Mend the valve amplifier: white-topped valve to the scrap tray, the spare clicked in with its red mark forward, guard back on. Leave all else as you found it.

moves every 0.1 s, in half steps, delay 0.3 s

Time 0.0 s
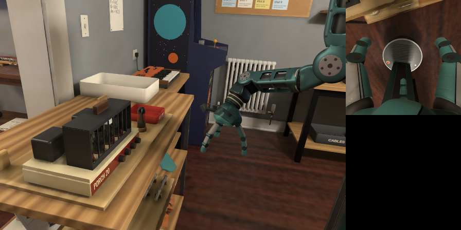C521 R549604448493600502585505553148t500416653i573542653m427542653e607522410

hold
R496494499t500506500i495497500m505497500
R493482496501500502500t500512500i490494500m510494500
R486464492503502505500i490494500m510494500
R477444485504502507500t500509500i491495500m509495500
R468426480507502510500t500506500i491495500m509495500
R463412477507504510500t500505500i491495500m509495500
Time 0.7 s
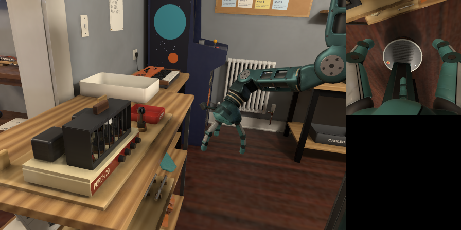C521 R547600448492600503585506553131t500426653i564537653m436537653e608521409

R461406478507504512500t500505500i491495500m509495500
R459404478509504513500t500507500i491495500m509495500
R459406478509504513500t500508500i491495500m510495500
R459406476508504515500t500508500i490494500m510494500
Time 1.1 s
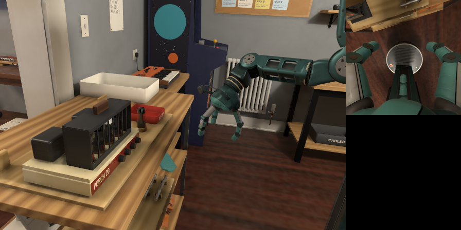C521 R540582443484598508585509551111t500433653i554531653m446531653e615520406

R453410474508504515500t500508500i490494500m510494500
R446418470510504515500t500508500i490494500m510494500
R437430465513506520500t500508500i490494500m510494500
R430442461514506523500t500508500i489494500m511494500
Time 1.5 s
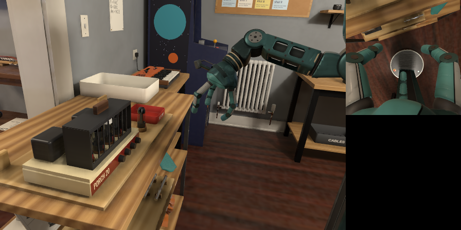C521 R530562438475596516586515549087t500443653i543525653m457525653e618520408

R429450459514506523500t500511500i489494500m511494500
R432458462513506520500t500512500i489494500m510494500
R447470468510504517500t500512500i495497500m505497500
R464480479507502512500t500513500i496498500m504498500
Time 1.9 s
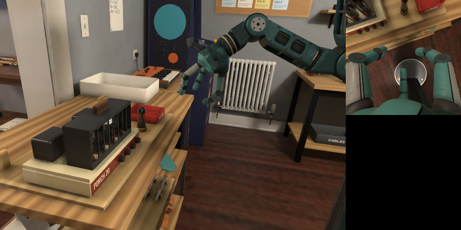C521 R515548430462588527585523547062t500453653i531518653m469518653e615521415

R482490489t500504499i497498499m503498499
R495496496501500502500t500510497i485491494m515491494
Rt500504500i499499500m501499500
Rt500507498i493496497m507496497
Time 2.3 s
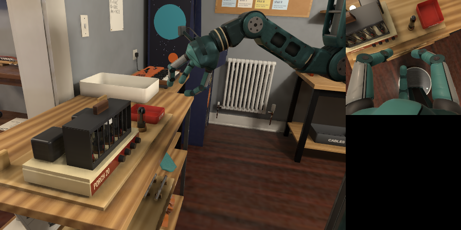C521 R507543425455583532584528547043t500468653i525514653m475514653e610522418

Rt500500501i507504502m493504502
Rt500500501 B504500505
B514500517
B528501534
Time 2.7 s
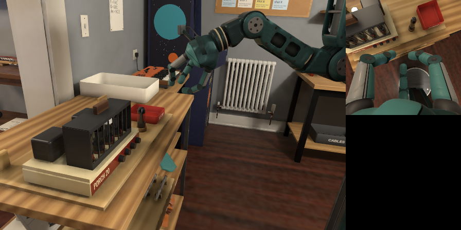C521 R507543425454583532584528547029t500473651i518510650m482510650e611522418

B541502550
R488506505 B550503561
B556503567
B557504569
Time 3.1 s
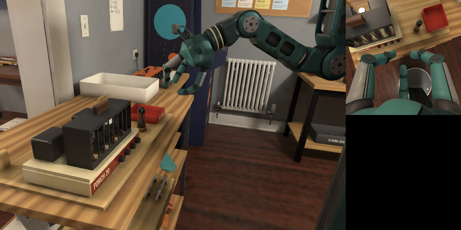C521 R498543421451582528579528554038t500472653i524514652m477514652e601521423

R502500494 B556504568
B550503560
R505498497 B541502547
R504498501 B529501534
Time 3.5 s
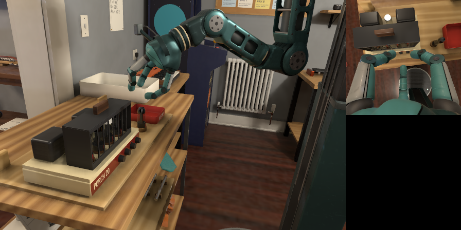C521 R475544408447583517566528569038t500472653i524514652m476514652e576522430

B515501518
hold
R510496501
hold
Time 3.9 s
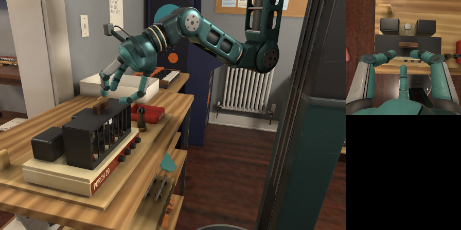C521 R463544399446583512559528576038t500472653i524514652m476514652e563522433

hold
R494502500
hold
hold
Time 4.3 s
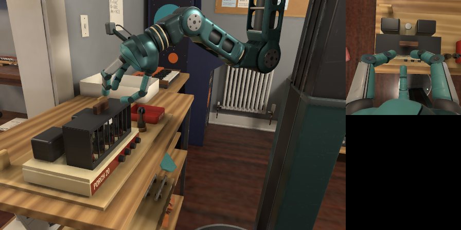C521 R465543399445583512559528576038t500472653i524514652m476514652e563521433

hold
B500500500
R497500503499500498500
R487504509498502493500
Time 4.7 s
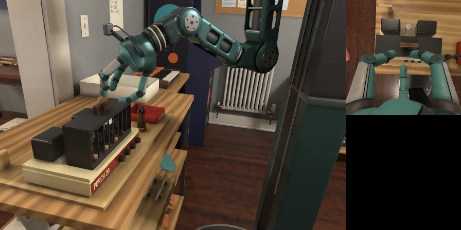C521 R464544399445583512559528576038t500472653i524514652m476514652e563522433

R475506514498504485500
R465508519495504480500
R462512522494504477500
R464516523495506476500
